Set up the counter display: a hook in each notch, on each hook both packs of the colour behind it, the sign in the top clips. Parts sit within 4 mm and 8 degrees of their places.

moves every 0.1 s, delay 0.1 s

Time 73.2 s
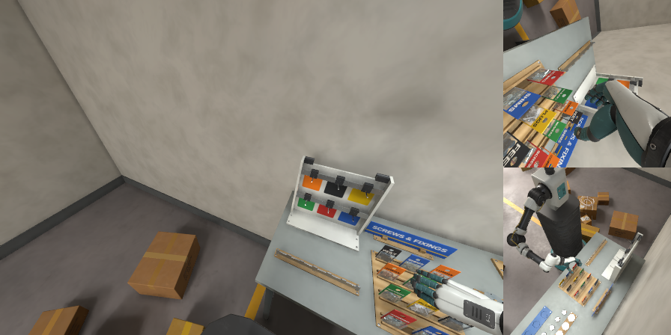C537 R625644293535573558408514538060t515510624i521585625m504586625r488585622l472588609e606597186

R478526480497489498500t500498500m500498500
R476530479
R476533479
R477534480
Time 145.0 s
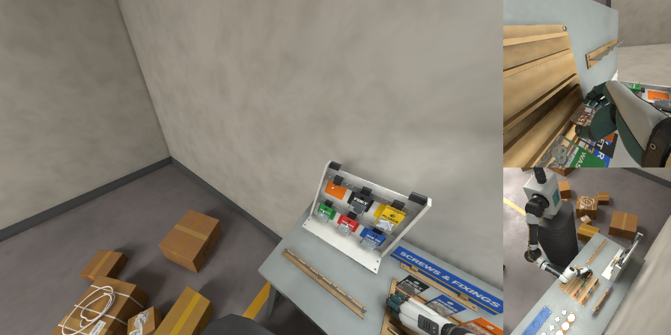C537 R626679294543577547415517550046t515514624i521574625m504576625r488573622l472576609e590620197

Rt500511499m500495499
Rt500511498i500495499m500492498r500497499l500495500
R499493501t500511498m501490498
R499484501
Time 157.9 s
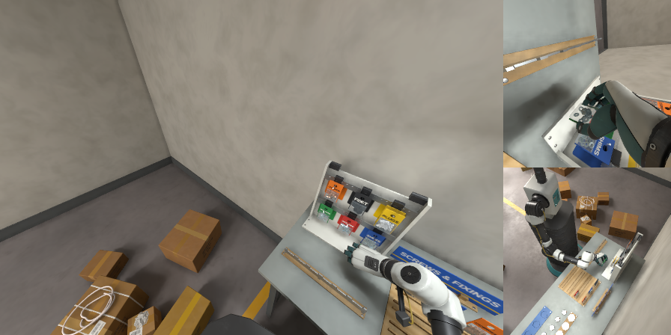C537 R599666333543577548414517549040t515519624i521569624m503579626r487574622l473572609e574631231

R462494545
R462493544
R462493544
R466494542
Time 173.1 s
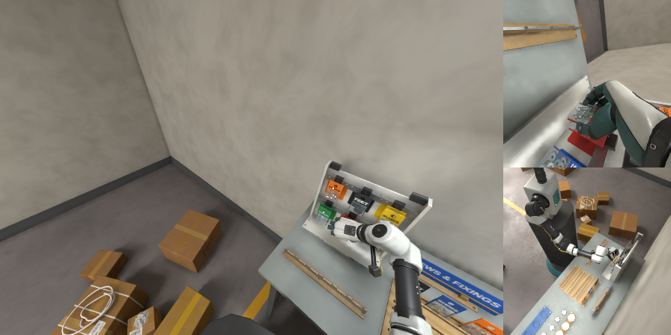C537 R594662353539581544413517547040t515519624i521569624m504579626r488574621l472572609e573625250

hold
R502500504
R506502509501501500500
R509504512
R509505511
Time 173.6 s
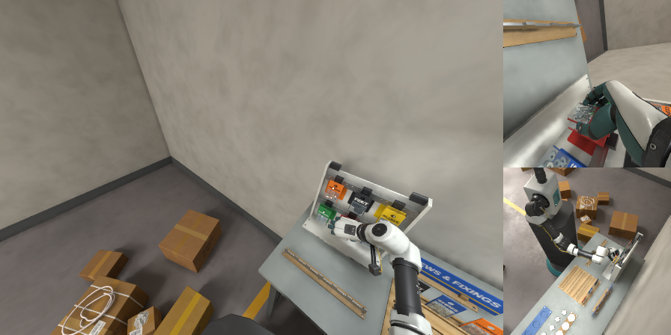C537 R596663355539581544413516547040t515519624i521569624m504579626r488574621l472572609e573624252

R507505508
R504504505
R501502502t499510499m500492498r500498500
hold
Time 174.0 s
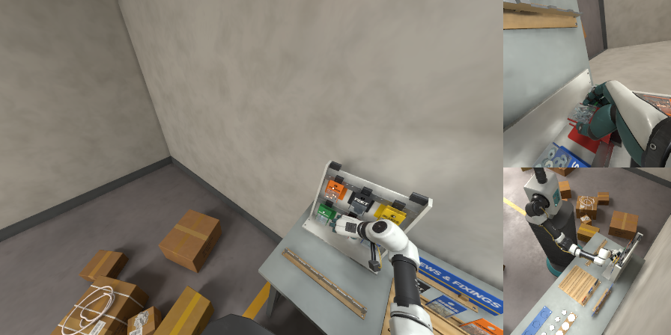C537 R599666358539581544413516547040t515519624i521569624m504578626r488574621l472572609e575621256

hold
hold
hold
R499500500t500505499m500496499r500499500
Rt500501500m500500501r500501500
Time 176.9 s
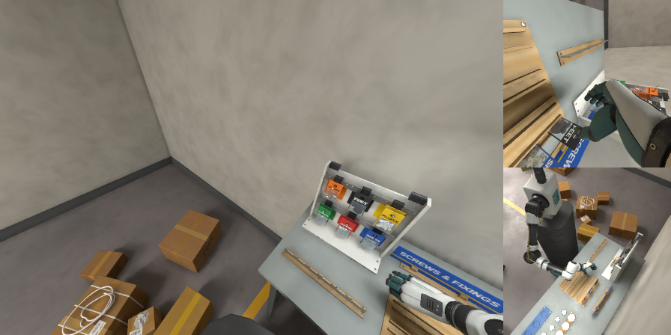C537 R626662300544575550415518549059t515510624i521584625m504584625r488584621l472587610e597614196

R509502490
R504500496
hold
R499499500
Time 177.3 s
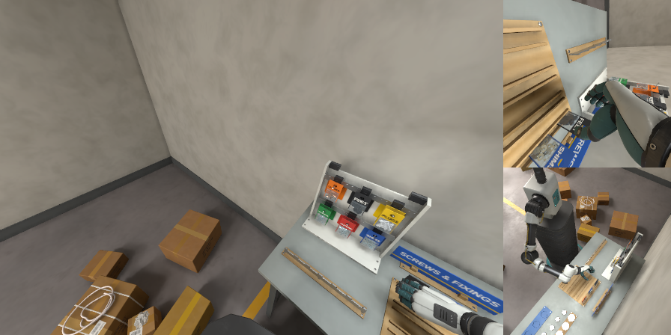C537 R629662297544575550415518549059t515510624i521584625m504584625r488584621l472587610e598612194

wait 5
R499498501
hold
hold
R499499501
hold
hold
R504506505
R509514511
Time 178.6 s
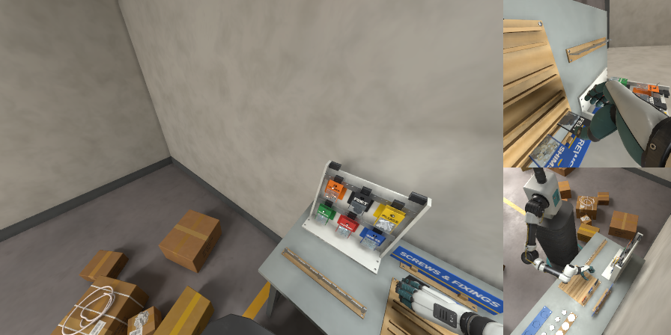C537 R629662297544575550415518549059t515510624i521584625m504584625r488584621l472587610e598613194

R514523517501501500500
R517529520
R516529520
R513523517
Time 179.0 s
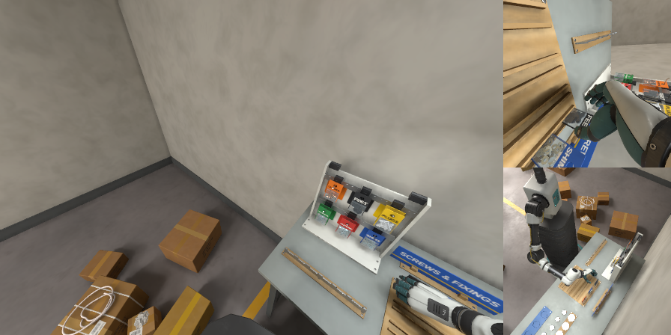C537 R635671303545574550415517550059t515510624i521584625m504584625r488584621l472587610e594619205

R508515511
R504508506t500506500i500494500m500494500r500494500l501495500
Rt500502500i500499500m501500500l501494500
R500498500t500507500i500497500m500499500l500495500
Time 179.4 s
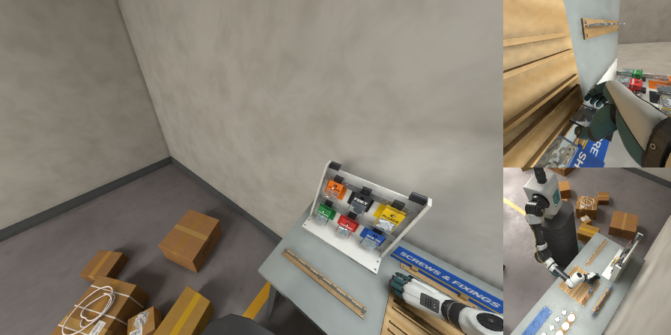C537 R639680308545574550415518550054t515512624i521581626m504581625r488581621l473583610e593621215

Rt500504500i500495500m500495500r500495500l500497500
Rt500504500i500495500m500495500r500495500l500497500
Rt500504500i500495500m500495500l500497500
Rt500502500i500499500m500501500r500497500l500496500
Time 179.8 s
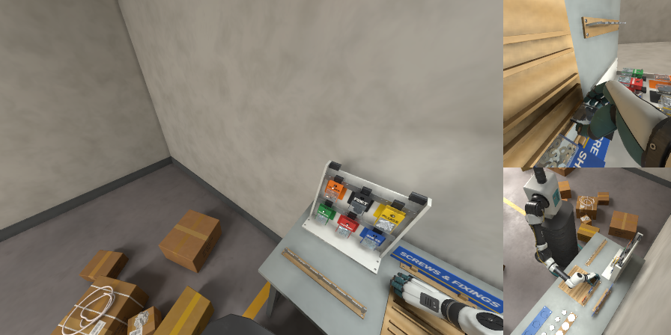C537 R639679308545574550415518550047t515516625i521578626m504579625r488576622l473579610e593621216

Rt500506499i500497499m500499500
Rt501510498i500495499m500498499r500499500
Rt500511498i500495499m500497499
Rt500510498i500495499m500494499r500498500l500498500
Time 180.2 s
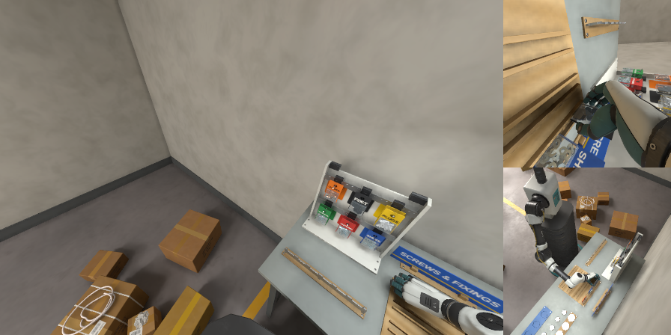C537 R639679308545574550415518550044t515518624i521574625m504579625r487574622l473575610e593621215

R498497500i500496500
R498488500t500509499r500497499l500498500
R496478502m501493499
R488469509t499510499i500499500l500498500
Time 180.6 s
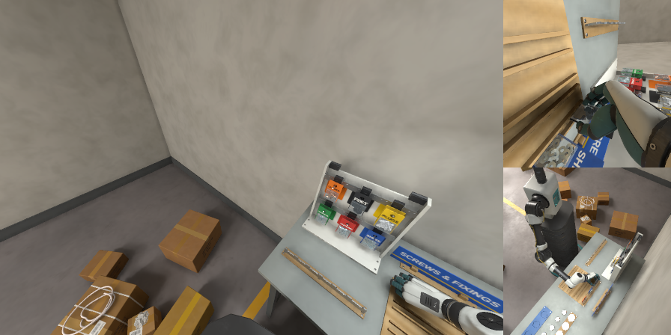C537 R639677308545574550415518550040t516519624i521569625m504579625r487575622l473573610e594620214

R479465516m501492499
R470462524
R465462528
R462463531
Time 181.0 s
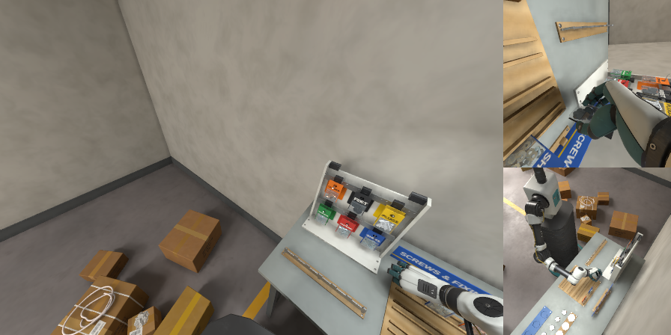C537 R632665314545574550415518550039t516519624i521568625m504579626r487574621l472572610e594620214

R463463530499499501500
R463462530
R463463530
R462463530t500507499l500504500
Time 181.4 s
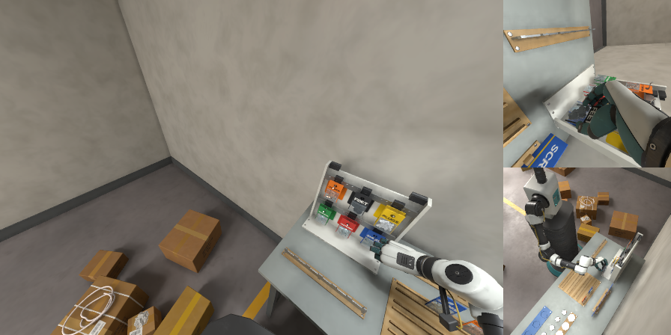C537 R615648328544575549415518549029t515526624i521568625m505573625r487572621l472572610e590623226

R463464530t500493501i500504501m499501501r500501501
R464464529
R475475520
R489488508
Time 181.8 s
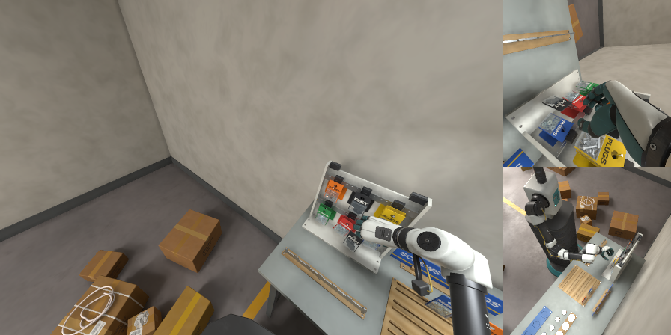C537 R601634340544575549415518549035t515523624i521572625m504573625r487573622l472575610e583624240

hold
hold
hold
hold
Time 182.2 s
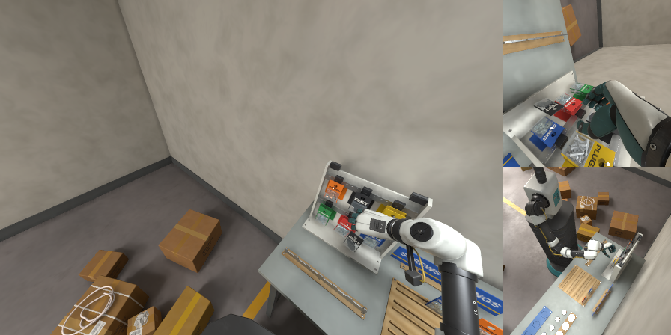C537 R600633341544575549415518549037t515521624i521572626m504573625r487573622l472576610e583624241

hold
Rt500498501i500503501
Rt500491502i501511502m501506501r500494497l500498499
Rt500482501i501519501m501517501r501477484l503483495
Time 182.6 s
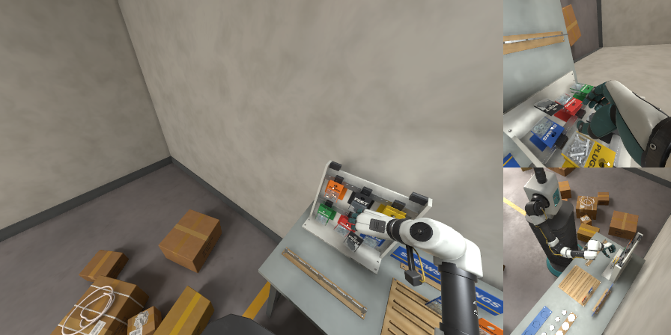C537 R600633341544575549415518549039t515520625i521574626m504573626r487573622l472575610e583624241

Rt501477500i502527499m502521502r502468464l506467479
Rt501477498m502524500r502476455l506468462
Rt500484497m502517498r501490466l502482461
Ri501504499m501511498l501496472
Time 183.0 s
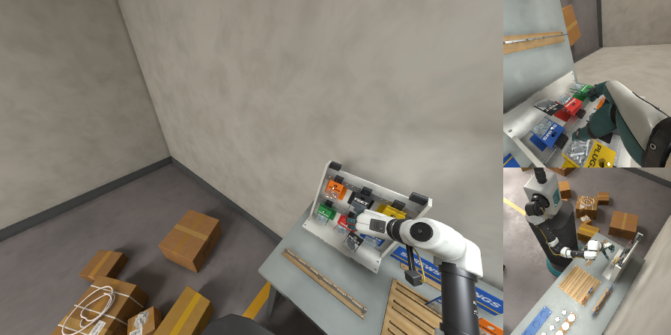C537 R600633341544575549415518549086t515496625i523600626m506595628r489541587l478543588e583624241

Rt500496499i501503499l501500490
Rr501500498
Rr501500498l501500498
Rt500501500i500499500m500499499r500500496l500501497
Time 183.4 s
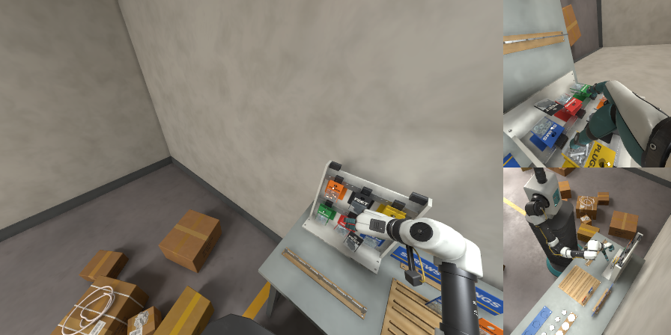C537 R600633341544575549415518549096t515488623i524605624m507606626r490540570l479538562e583624241

R498503500501501499500t500512501i500484501m500488499
R498511501502503499500t500512501m500488500
R496525502505506498500t500515500i500487500m500487500
R495540503508509497500t500513500i500490500m500487500
R494549503509510496500t500507500i500494500m500488500
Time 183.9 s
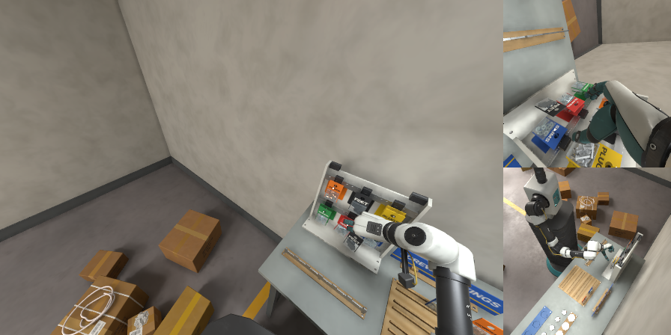C537 R600638341547573550417517553076t515501624i524589625m506594625r490540567l478539559e580626238

R495551503510511496500t500507500i500495500m500495500
R495549504510511496500t500503500i500499500
R495546504509510496500t500508500i500497500m500499500r500501498l500500499
R496538504508508496500t500501500i500499500m500499500r500500499l501500500
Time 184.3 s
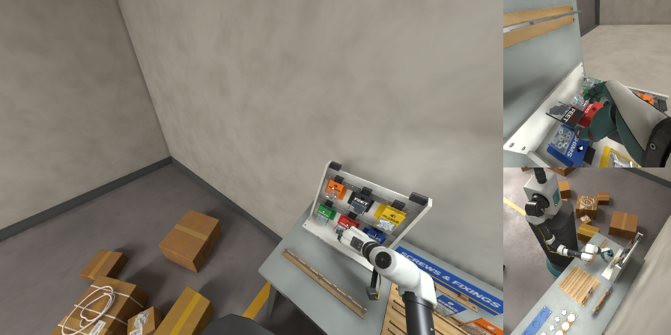C537 R599659343558564551427513567058t515510624i524583625m506584625r490540567l478539559e568633231

R497530502506506497500t500504500i500497500m500497500r500500499
R497519501504504498500t500498500i500501500m500499500r500500501
R497511501502503499500i500501500
hold
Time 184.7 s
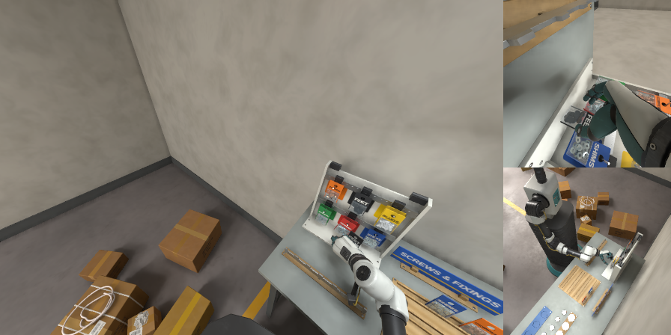C537 R598672344565557550435509575053t515513624i524581625m506582625r490540566l479539559e560636229

R499500501
hold
hold
hold
R504502503
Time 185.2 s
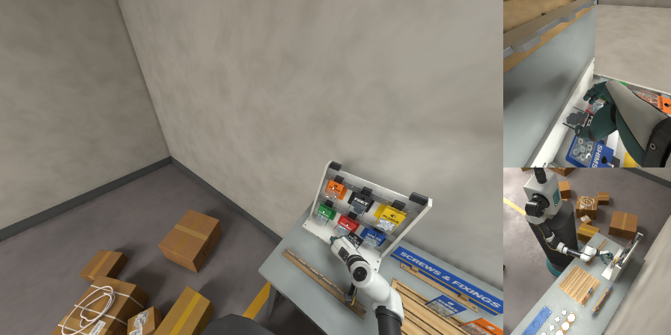C537 R598673344566556550435509576055t515512624i524582625m506582625r490540566l479539559e560636229

R509507507
R512509509500501499500
R512510509
R511509509
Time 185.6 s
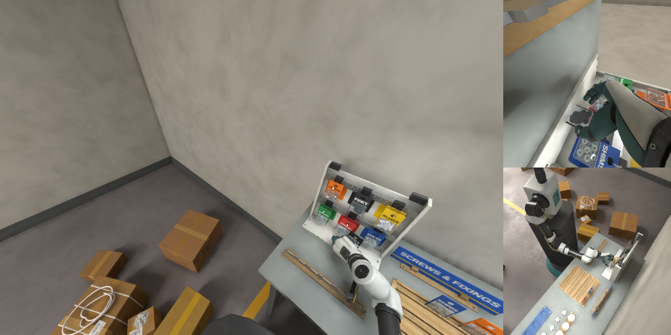C537 R602676347567556549436510576055t515512624i524582625m506582625r490540566l479539559e562635233

R510508508
R508505506
R505503504t500505500i500495500m500495500
R501501502
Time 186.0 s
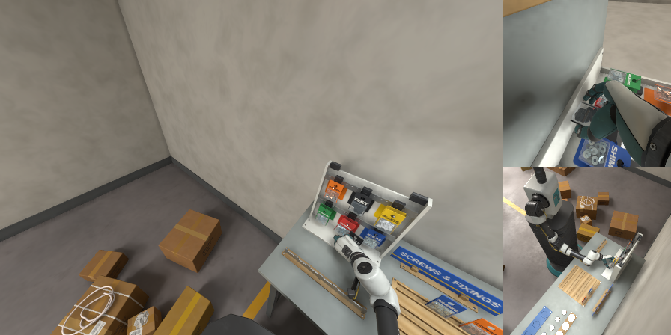C537 R606680350567556549436510576055t515512624i524582625m506582625r490540566l479539559e564633238

R498498502t500505500i500495500m500495500
R498498501t500499500i500500501m500495500
Ri500501500m500495500
Rt500504500i500498500m500499500r500500499
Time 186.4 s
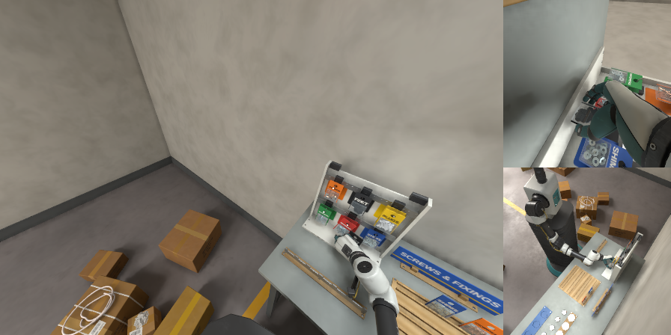C537 R606680351567556549436510576049t515514624i524579626m506576625r490540566l479539559e564633239

Rt500510499i500496499m500500499r500500498l500500498
Rt500515498i499494499m500498499r500500497
Rt500512499m500496499r500500497l500500497
Rt501512499i499493500m500494499r500500497
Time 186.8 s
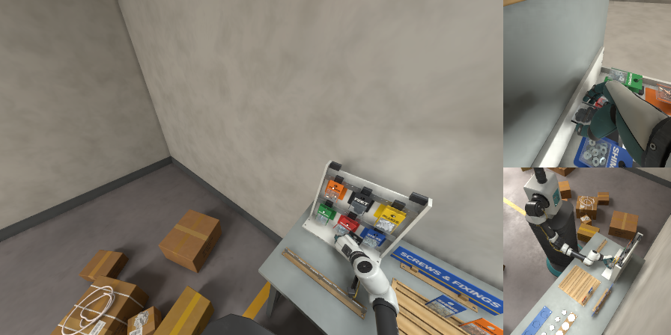C537 R606680351567556549436510576046t515516624i523578625m506577625r490540564l479539557e564633239

Rt501511499r500500497l501501498
Rr500500497l501501498
Ri500493499r500500497l501501498
hold
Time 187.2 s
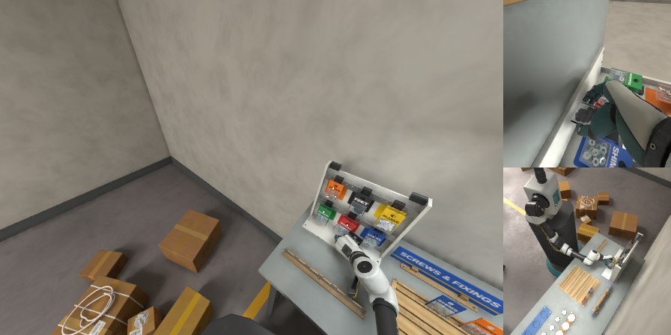C537 R606680351567556549436510576046t515516624i524578626m507576625r490540560l479541554e564633239

R499498499r500501497l500500498
hold
Rt501512498i499494499l500500498
hold
Rr500501499l500501499
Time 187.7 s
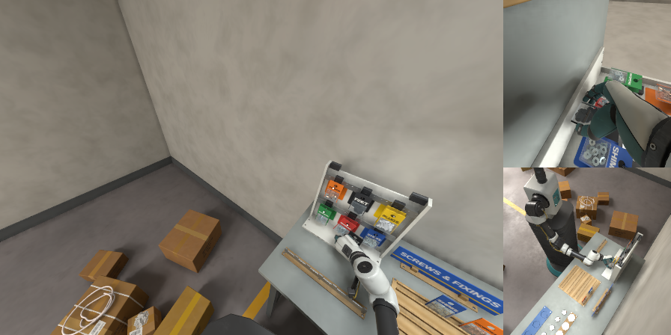C537 R606680351567556549436510576046t515516624i524578625m507576625r490541557l479541552e564633239

hold
R497496497
R494493493r499501499
R489487489
R484481485
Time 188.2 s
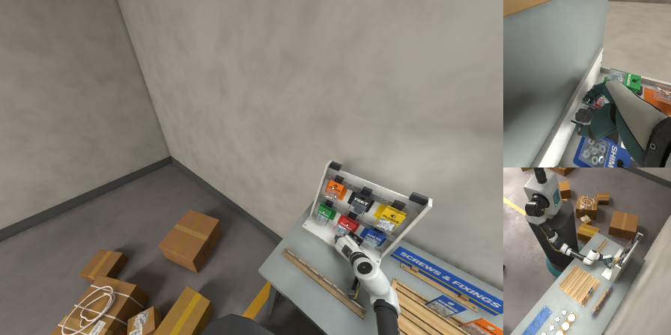C537 R605679349567556549436510576046t515516624i524578625m507576625r490542557l478541551e563633237

R483470486500498500500
R484459493500496501500
R487450501500493501500
R489446505499492501500
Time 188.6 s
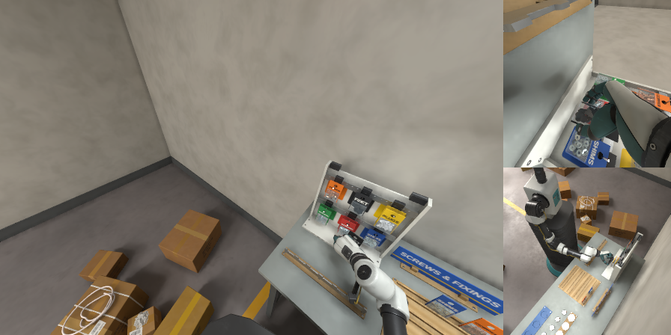C537 R599666345565556552433509574046t515516624i524578625m507576625r490542556l478542551e563635230

R490444508499492501500
R490443508500492501500
R490446508500492501500
R492452508500493501500
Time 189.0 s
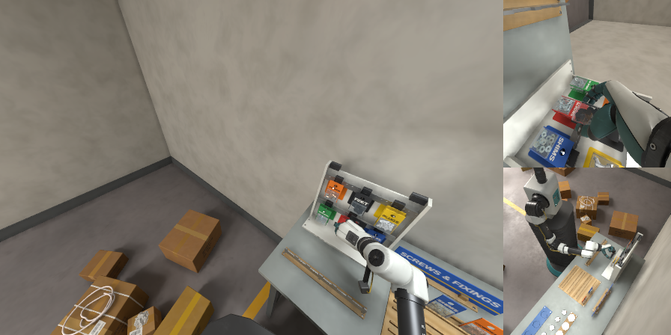C537 R594644348558557558425509565046t515516624i524578625m507576625r490542556l478542551e568633235

R496462510500495501500
R501474512
R503485510
R502493506
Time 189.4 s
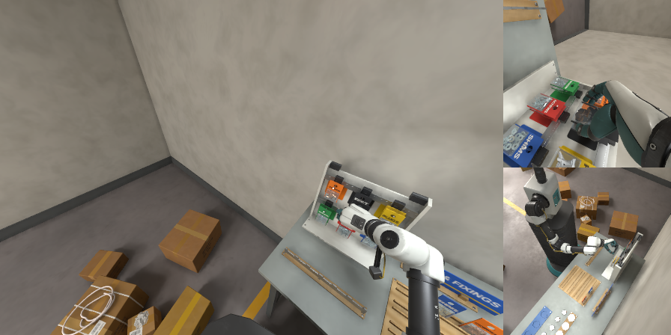C537 R594630352553558561421508561046t515516624i524578625m507576625r490542556l478542551e572629242

R500497502
hold
hold
hold
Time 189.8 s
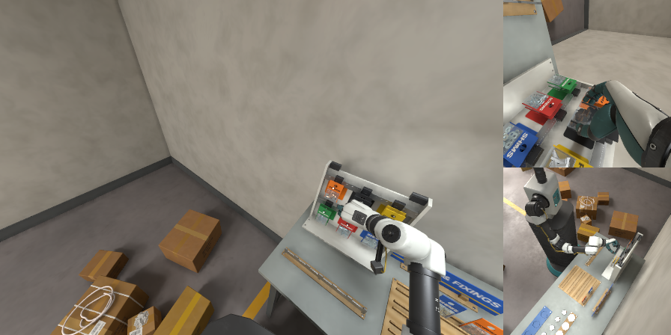C537 R594629353553558561421508561046t515516624i524578625m507576625r490542556l478542551e572629242

R502500504499500499500
R505503509
R508504512
R509505511
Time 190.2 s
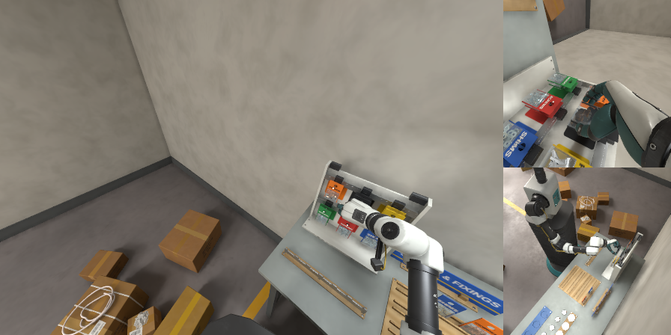C537 R597631356554558561421509561046t515516624i524578625m507576625r490542556l478542551e573628245

R507505508
R504506505
hold
hold
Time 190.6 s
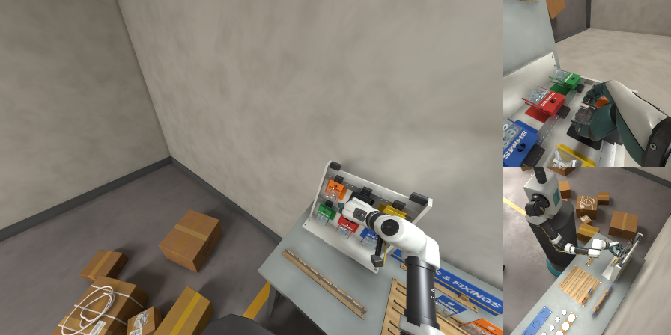C537 R599634359554558561421509561046t515516624i524578625m507576625r490542556l478542551e573627247

hold
hold
R499499500t501509499i500495499m499496499
R499500500t500503500i500498500m500499500
Rt500499500i500501500m500501500
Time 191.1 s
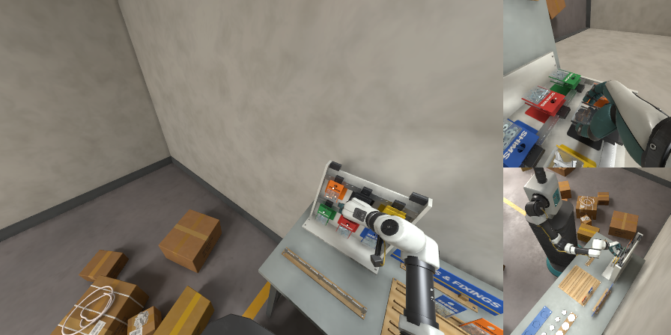C537 R599634359554558561421509561046t515516624i524578625m506576625r490542556l478542551e573627247

Rt500497500i500503500m500503500
hold
Rm500502500
Rm500502500r500499502l500499502
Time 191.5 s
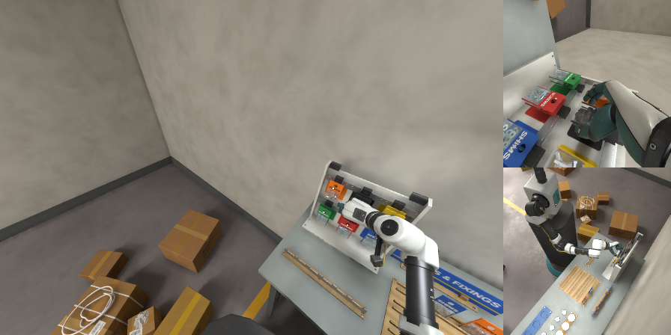C537 R599634359554558561421509561052t515513624i524581625m506579625r490542556l478542551e573627247

R495498496r500498506l500499503
R490498490t500501500i500499500l501497504
R485500482l501499505
R483502475r500500502
R486503473r500500502l500500503
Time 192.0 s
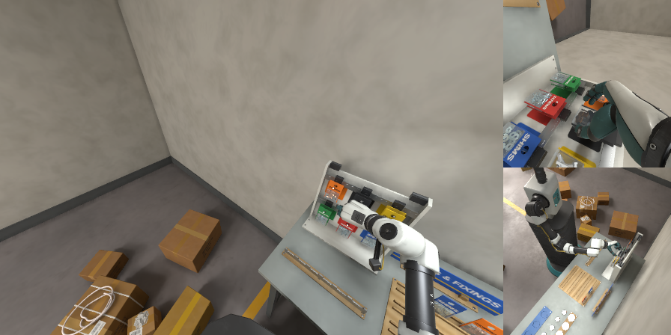C537 R595634354554558561421509561052t515513624i524580625m506580625r490540562l479539557e571630240

R491504477r500500502
R496504485r500500502l500500502
R498502493r500500502
hold
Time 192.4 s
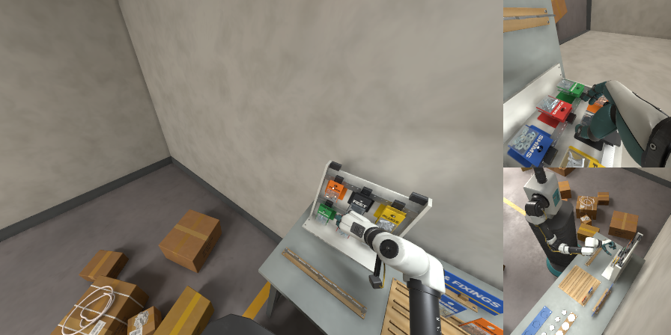C537 R592636346554558561421509561052t515513624i524580625m506580625r490540565l478539559e570632234

hold
hold
Rt500499500i500502500
Rt500494501i499508502m500504501r500499505l501499501
Rt500485501i498513501m499513501r500501525l502495512
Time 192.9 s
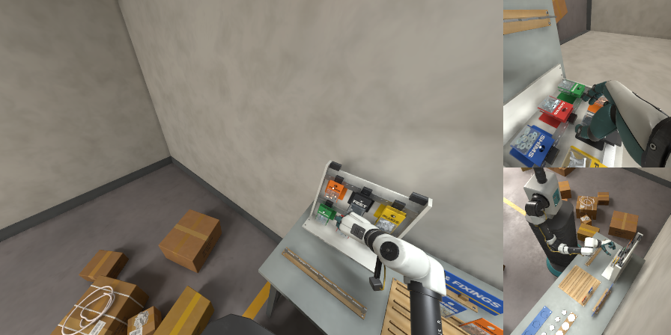C537 R592636346554558561421509561052t515513624i524580625m506580625r490540566l478539560e570632234

Rt500479499i498520499m498521500r498526550l499510538
Rt500481498i498518497m498521499r497554550l493542547
Ri499511498r497564528l491563529
Ri499504499r500537507l494551506
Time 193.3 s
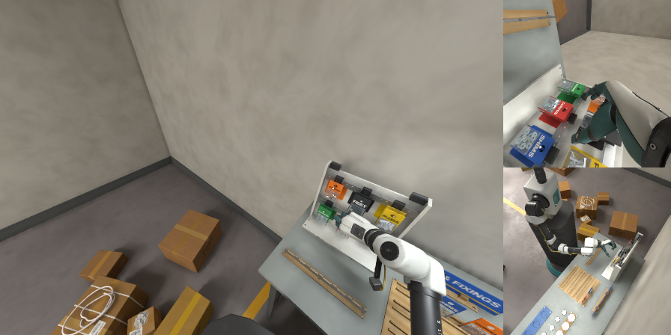C537 R592636346554558561421509561096t515490624i521604625m504603626r487576622l475561607e570632234

Rr501517498l499526494
Rr501507499l501509496
R501503497499499500500t500516501i500489501m500488500r500491499l501488504
R506510494498497500500r500490499
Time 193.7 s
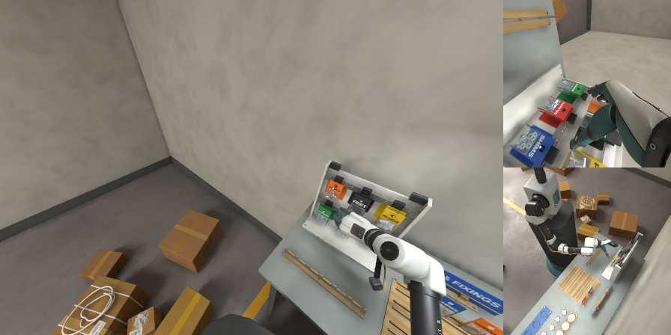C537 R592636346554558561421509561096t515488623i521606624m504606625r488603622l472600604e570632234

R514522489496495500500t500514500i500487500m500488500r500490499l500492504
R522533484494493499500t500510500i500489500m500488500r500490500l500496501
R526540480492491499500t500506500i500495500m500490500r500495500l500498500
R527541479491491499500t500508500m500499500r500494500l500499500
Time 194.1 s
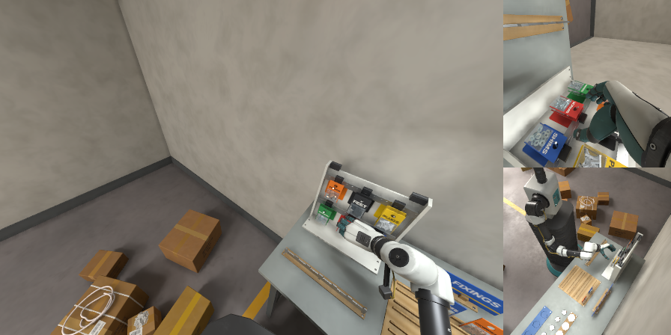C537 R599647341549562561417513554066t515507624i521588625m504588625r488589622l472587609e577630228

R524538481492492500500t500501500i500496500m500497500r500497500l500500499
R519531485494493500500t500503500i500497500m500499500l500499500
R514521490496495499500t500498500i500497500m500497500l500499500
R508513494497497499500i500499500
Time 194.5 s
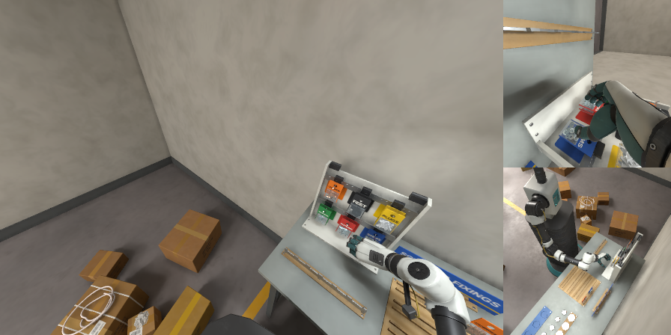C537 R608663334542568560411518542058t515511624i521585625m504585625r488585622l472586609e581628226

R504506496
hold
R499499499
hold
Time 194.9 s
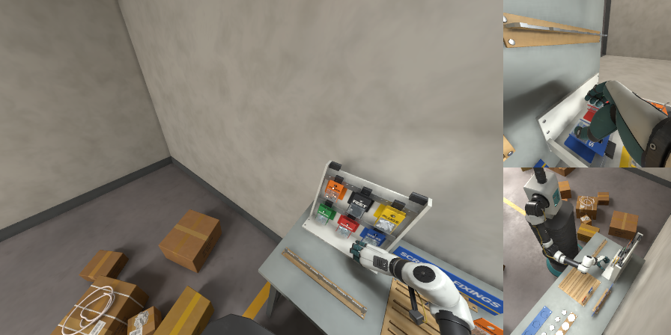C537 R610666332542569559411519540060t515510624i521584625m504584625r488585622l472586609e582628226

hold
hold
R504499506
R509500513
R514501518
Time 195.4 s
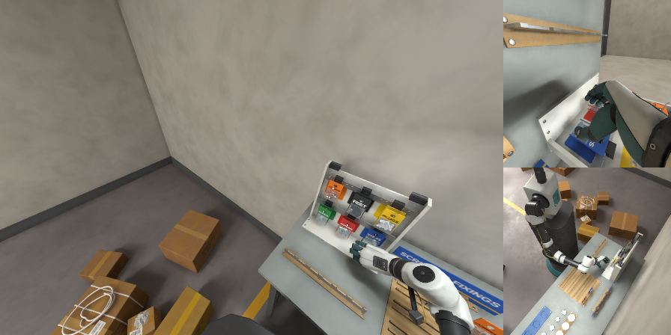C537 R611666334542569559411519540060t515510624i521584625m504584625r488585622l472586609e582627230

R515501520
R516501521
R515500519
R511500514
